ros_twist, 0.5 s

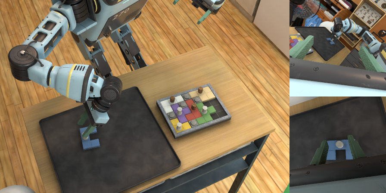R 417 -509 900, -20 -56 -81, -94 34 -1, 48. L 404 46 1125, 18 -98 -7, -91 -19 36, 110. Base. Camera 1064 -821 1984, -44 42 -79, 69 72 0

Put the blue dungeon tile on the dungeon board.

right_twist: {linear: {x: 0.001, y: -0.006, z: -0.049}, angular: {x: 0.00, y: 0.00, z: 0.00}}
right_gripper: {position: 0.034}
left_twist: {linear: {x: 0.000, y: 0.000, z: 0.000}, angular: {x: 0.00, y: 0.00, z: 0.00}}
left_gripper: {position: 0.110}
cmd_vel: {linear: {x: 0.000, y: 0.000}, angular: {z: 0.000}}
